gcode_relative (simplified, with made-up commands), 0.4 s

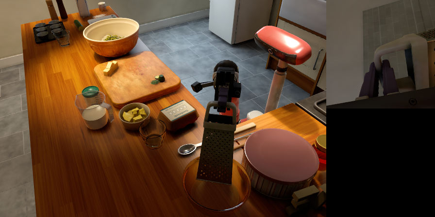R 483 460 1251, 61 77 19, 11 15 -98, 9. Camera 799 868 1675, -28 -71 -65, -91 41 -7

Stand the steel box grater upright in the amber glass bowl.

G91 G1 X0.5 Y2.4 Z-14.4 A-0.7 B0.2 C0.0 S0.1
